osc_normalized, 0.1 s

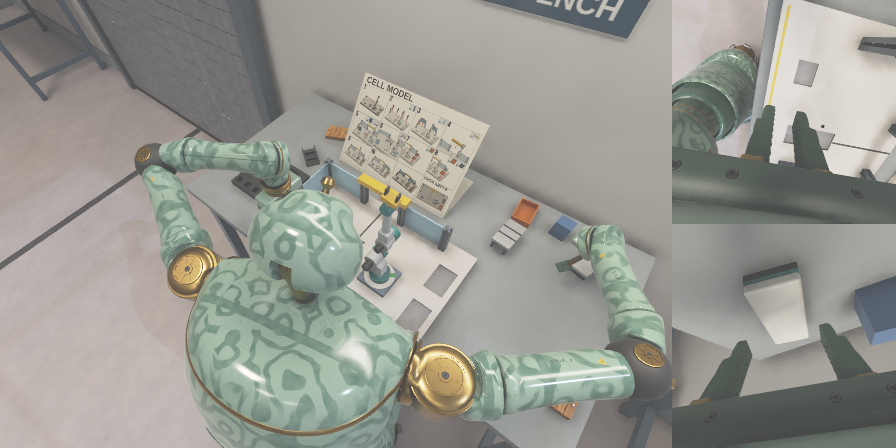R 635 -546 38, 48 -32 -82, 55 83 0, 72. L 363 215 157, 0 0 -100, 96 -26 0, 20. Base. Camera -62 -183 909, 49 29 -82, 43 -90 -7

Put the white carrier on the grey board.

[0.001, 0.001, -0.005, 0.002, 0.000, 0.005, -0.32, 0.000, 0.000, 0.000, 0.000, 0.000, 0.000, 0.63, 0.000, 0.000, 0.000]
